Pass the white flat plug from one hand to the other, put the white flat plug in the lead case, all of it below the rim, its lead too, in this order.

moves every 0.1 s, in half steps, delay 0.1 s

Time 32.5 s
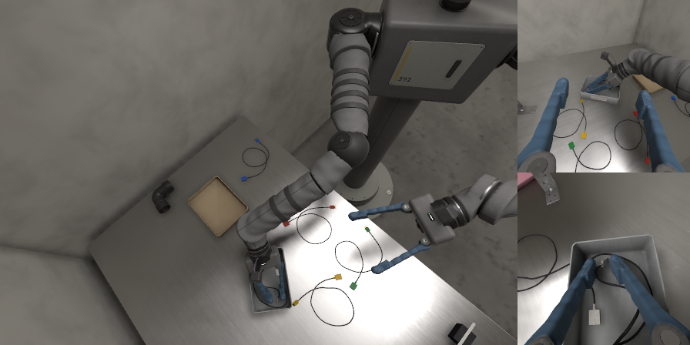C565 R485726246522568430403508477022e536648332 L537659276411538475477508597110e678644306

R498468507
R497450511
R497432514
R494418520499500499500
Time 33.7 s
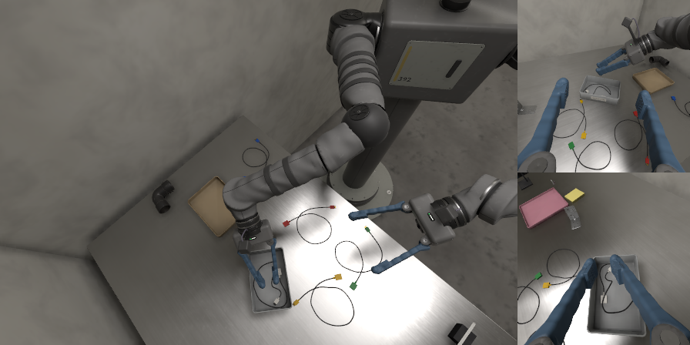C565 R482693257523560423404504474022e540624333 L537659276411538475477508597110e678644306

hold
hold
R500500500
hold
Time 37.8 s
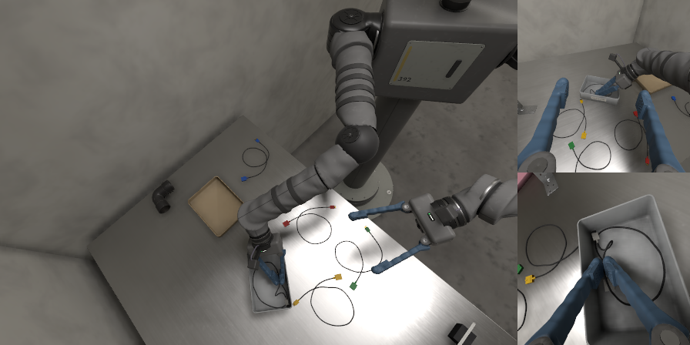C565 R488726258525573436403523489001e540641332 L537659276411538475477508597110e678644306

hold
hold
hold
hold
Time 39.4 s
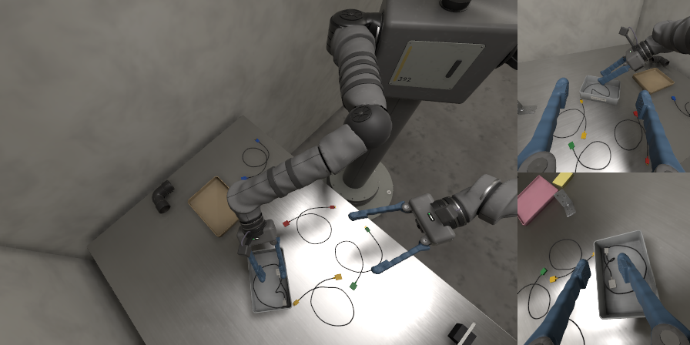C565 R484702261523570432403519486045e542626332 L537659276411538475477508597110e678644306

R480440491474492514500
R489464494483494508500
R493482496
hold
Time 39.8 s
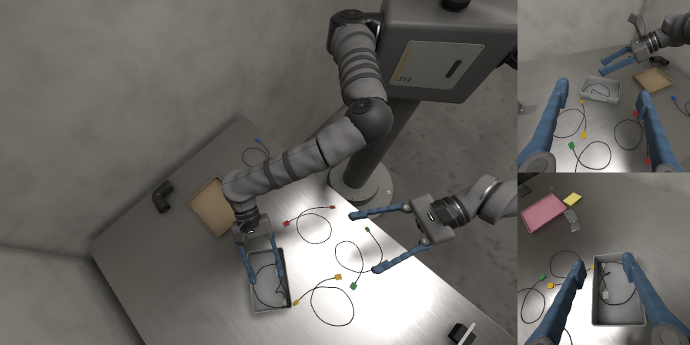C565 R481690259521559422403507479060e541621333 L537659276411538475477508597110e678644306

R500498500500500500500
R500500500
hold
hold
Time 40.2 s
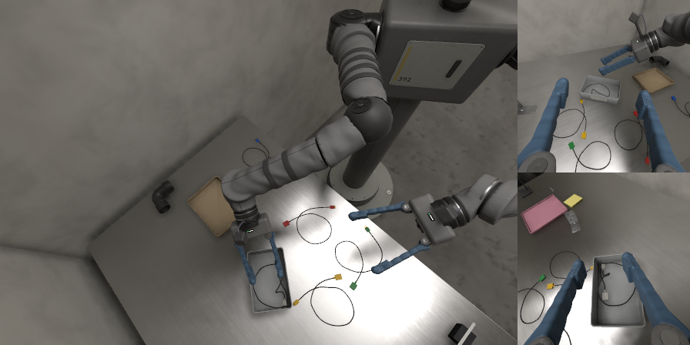C565 R481690259521559422403507479060e541621333 L537659276411538475477508597110e678644306

hold
hold
hold
hold
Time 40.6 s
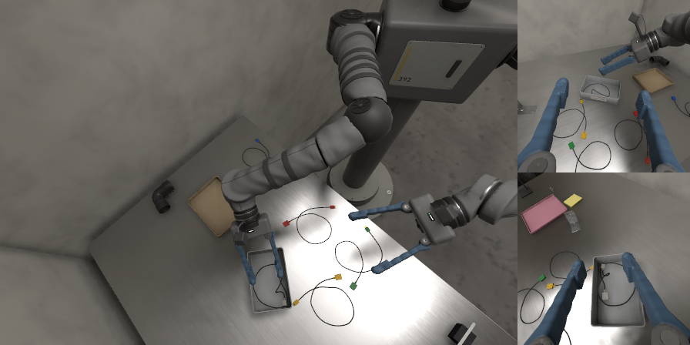C565 R481690259521559422403507479060e541621333 L537659276411538475477508597110e678644306

hold
hold
hold
hold
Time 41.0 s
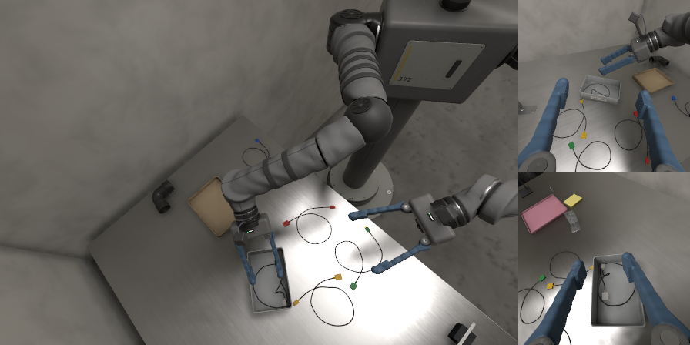C565 R481690259521559422403507479060e541621333 L537659276411538475477508597110e678644306

done
